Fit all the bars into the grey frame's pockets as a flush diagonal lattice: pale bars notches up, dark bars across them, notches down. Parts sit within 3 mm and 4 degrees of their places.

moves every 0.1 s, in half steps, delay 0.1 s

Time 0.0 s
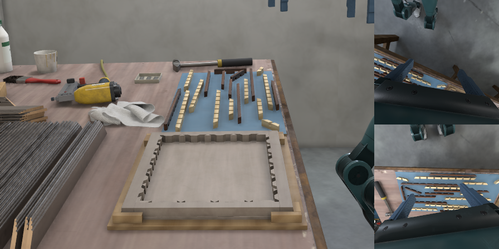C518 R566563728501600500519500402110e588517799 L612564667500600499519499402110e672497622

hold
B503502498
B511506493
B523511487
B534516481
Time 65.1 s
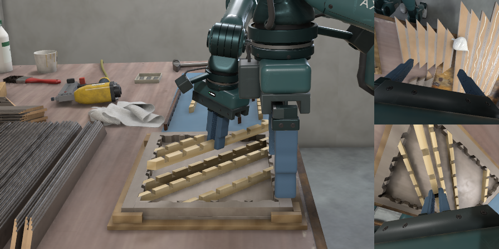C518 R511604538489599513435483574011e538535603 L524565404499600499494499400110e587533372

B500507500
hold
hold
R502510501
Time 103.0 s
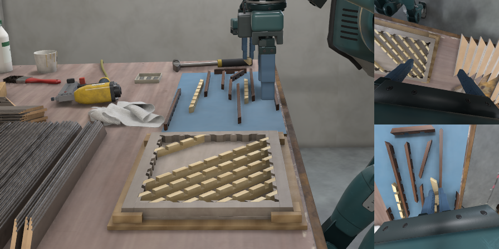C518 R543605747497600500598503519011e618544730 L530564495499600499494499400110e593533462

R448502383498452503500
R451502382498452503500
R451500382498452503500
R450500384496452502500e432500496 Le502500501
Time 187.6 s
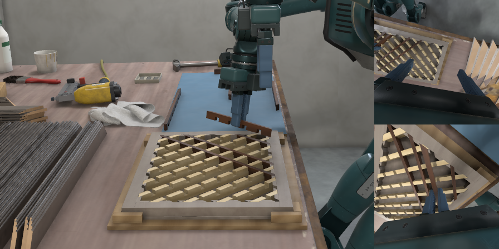C518 R526610585487598489574517565008e535557666 L531564514499600499494499400110e595533481

R498522496
R500520500
R499514502
R499510502
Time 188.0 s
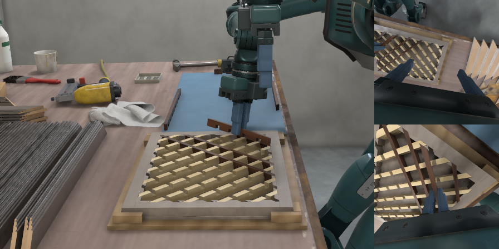C518 R526614584486598488574518565008e535559666 L531564514499600499494499400110e595533481

R499506502
hold
hold
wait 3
R503514500500500497500
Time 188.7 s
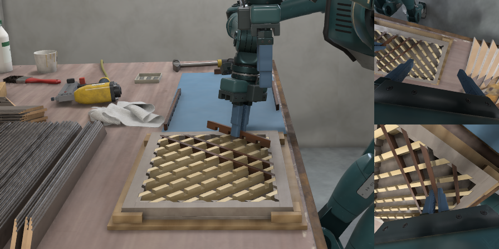C518 R525615584486598488574518565008e535560666 L531564514499600499494499400110e595533481

R504526501501500496500
R503524500
R501516498
R503510502
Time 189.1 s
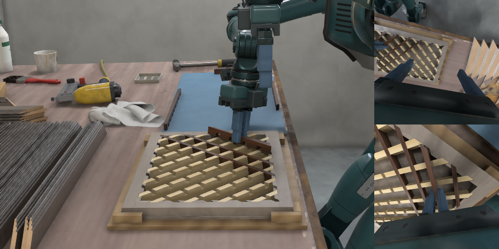C518 R526619585488599488574516565008e536562666 L531564514499600499494499400110e595533481

R505510504
R508510506504500495500
R508510506506500492500
R505508504510500490500
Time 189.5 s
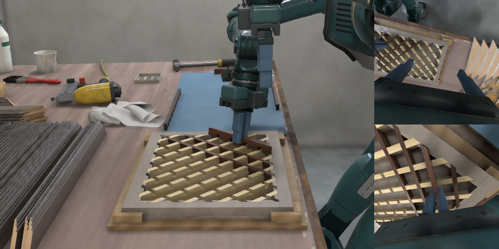C518 R526619585489599489575516565008e536562666 L531564514499600499494499400110e595533481

R504506501512500487500
R503508500512500484500
R503508500512500484500
R503508500
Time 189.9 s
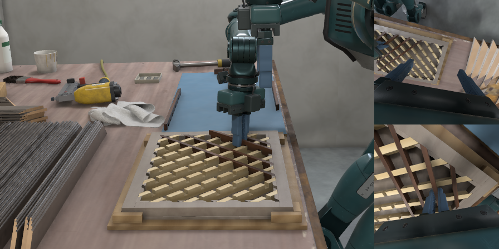C518 R526621585497600496575504566008e536562662 L531564514499600499494499400110e595533481

R501508498502500497500
R500512500
R500510500
R500506500
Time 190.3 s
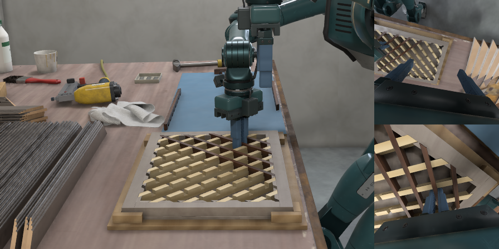C518 R526623585502600500575499566008e537563659 L531564514499600499494499400110e595533481

hold
hold
R500504500500500500510
R500504500500500500509
hold
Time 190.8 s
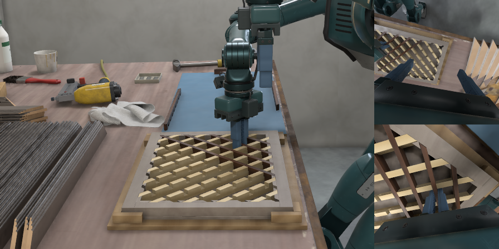C518 R526623585501600500575499566008e537563659 L531564514499600499494499400110e595533481

R500500500
R500490500
R500472500
R500448513500498500500
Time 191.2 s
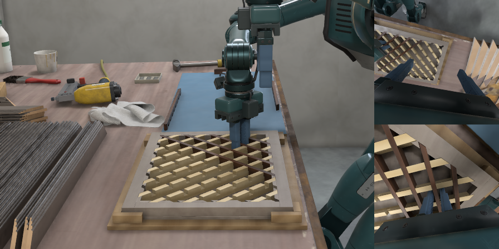C518 R527623585502600500575499566017e537563659 L531564514499600499494499400110e595533481

R501426536500496500503
R502428567500492500500
R502452597500490500500
R503476615501488498500
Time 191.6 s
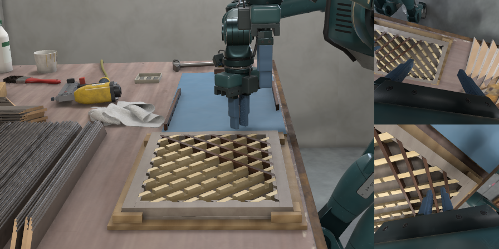C518 R527609593501600500573499568020e534556668 L531564514499600499494499400110e595533481

R504490624501486498500
R506498625501484498500
R504502626500484500500
R503502625500486500500
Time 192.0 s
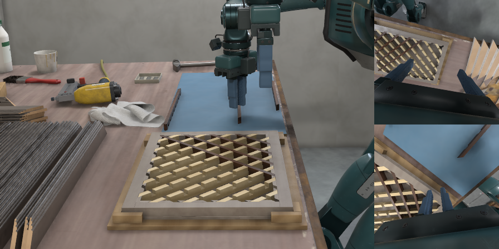C518 R527606618501600500566500575020e537555693 L531564514499600499494499400110e595533481

R503502625503486500500
R506502625503486500500e564484604
R506502625501486498500
R504500624501486498500
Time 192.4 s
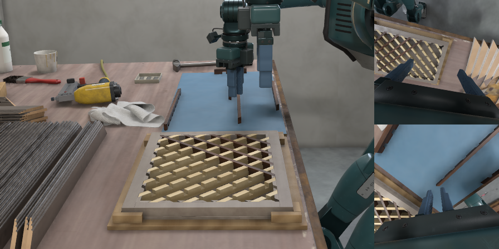C518 R528606645501600500557500582020e549553718 L531564514499600499494499400110e595533481

R504500624501486498500
R504500624501486498500
R504500624501486498500
R504500624502486501500
